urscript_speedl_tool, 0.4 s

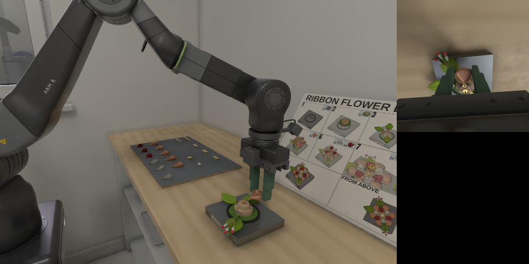R 145 283 490, 0 100 0, 46 0 -89, 32. Base. Camera 346, 0 27 96, 100 1 0

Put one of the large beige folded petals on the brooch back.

speedl(in_tool([0.001, 0.000, 0.022, 0.00, 0.00, 0.00]), a=5)
rq_move(187)
set_base([0.000, 0.000, 0.000])
